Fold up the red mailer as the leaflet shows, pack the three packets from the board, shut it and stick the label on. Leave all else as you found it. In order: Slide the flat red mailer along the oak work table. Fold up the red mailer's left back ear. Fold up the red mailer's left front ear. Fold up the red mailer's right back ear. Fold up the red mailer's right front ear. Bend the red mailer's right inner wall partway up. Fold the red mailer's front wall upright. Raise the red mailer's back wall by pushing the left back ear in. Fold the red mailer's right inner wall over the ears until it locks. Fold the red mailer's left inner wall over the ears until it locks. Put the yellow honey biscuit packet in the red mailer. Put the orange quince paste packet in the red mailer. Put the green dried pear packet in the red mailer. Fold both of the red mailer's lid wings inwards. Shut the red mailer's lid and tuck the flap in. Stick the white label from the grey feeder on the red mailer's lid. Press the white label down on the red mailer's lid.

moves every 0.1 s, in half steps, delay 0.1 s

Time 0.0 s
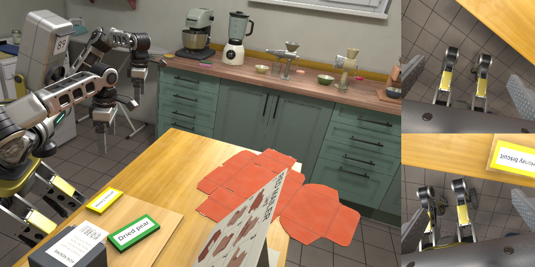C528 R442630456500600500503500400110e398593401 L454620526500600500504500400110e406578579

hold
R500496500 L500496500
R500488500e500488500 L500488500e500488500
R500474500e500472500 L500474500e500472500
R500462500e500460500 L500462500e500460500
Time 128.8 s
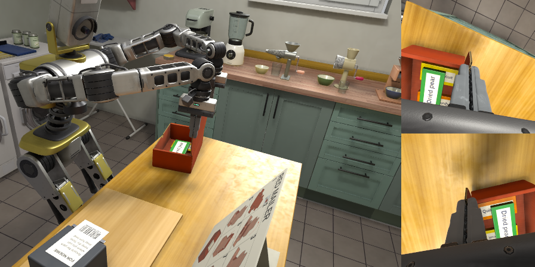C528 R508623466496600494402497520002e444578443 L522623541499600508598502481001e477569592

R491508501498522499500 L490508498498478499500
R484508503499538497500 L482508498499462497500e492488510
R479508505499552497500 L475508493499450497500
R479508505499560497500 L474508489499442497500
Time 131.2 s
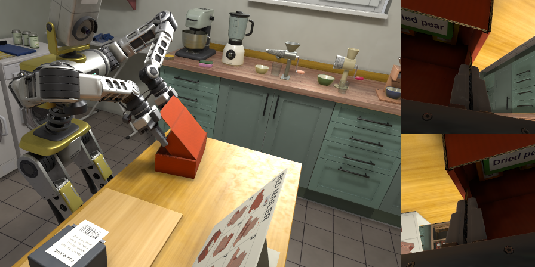C528 R486640477566574487521499598002e426572422 L496639527566574488517501598001e470557593

R494522498493498483500 L494528500499504480500
R498510499496500494500 L496516499499502491500
R500504500
R500500500501500504500
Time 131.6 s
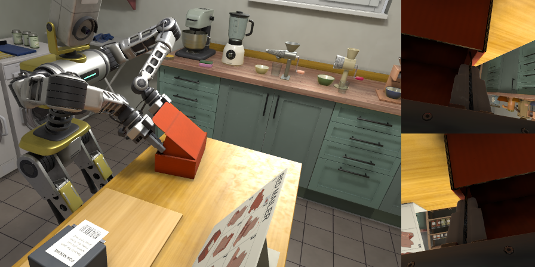C528 R485644476576563484519501598002e429577422 L494643527576563485520500598001e474563586

hold
hold
L500500500500500500500
hold
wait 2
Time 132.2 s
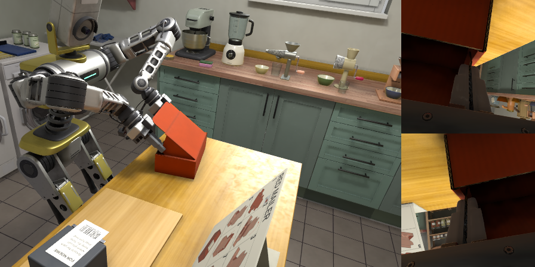C528 R485644476576564485519501598002e429577422 L494643527576564485519500598001e474563586

R499502502 L500500500500500500500
hold
hold
R500502500499500502500
L500500500500500500516
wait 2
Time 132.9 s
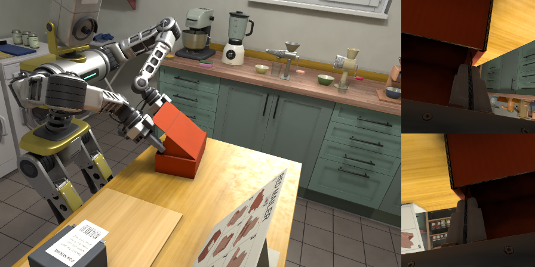C528 R485644476575564485519501598002e429577422 L494643527575564486519500598016e474562586

L496494501501500503500
L487486500501500509512
L473480516504498525500
L459478538507498545515
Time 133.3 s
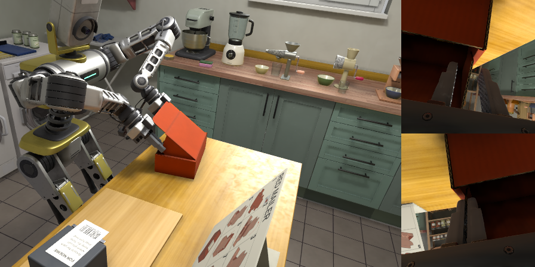C528 R485644476575564485519501598002e429577422 L493642527573566486519500598029e473561587

L470476555501506551500e449482624
L501478562486516544500e439518659
L528480559476522538512e440566666
L547480540469526538500e458602634
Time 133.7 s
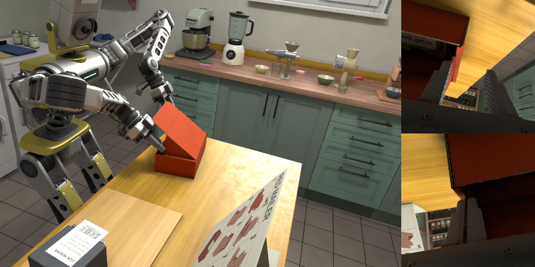C528 R485644476575564485519501598002e429577422 L488637537548586482523508597044e464559612

R500502500 L561480520467530539510e480602584
L568482501464530540500e507572528
L571482481464530540510
L572484464464530540500
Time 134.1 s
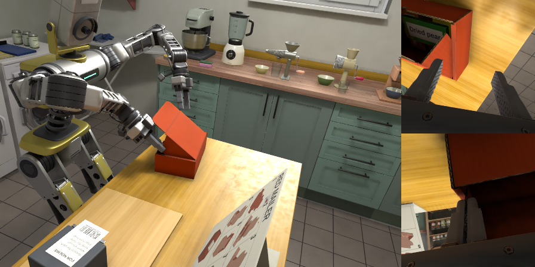C528 R484644476575564485519501598002e429577422 L500633542515587454534539585066e459578631

L568488452465530538503
L562496429468528531500
L555504407470526525500
L545512399476522519500
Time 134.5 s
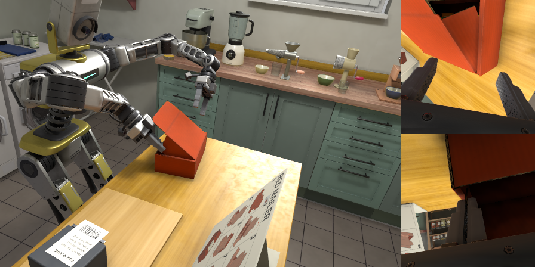C528 R484644476575564485519501598002e429577422 L514630532480572434536568564079e473585617

L539516404480516514500
L525526403485512512500
R500502500502500501516 L509542399491510507500
L495550409495504502500
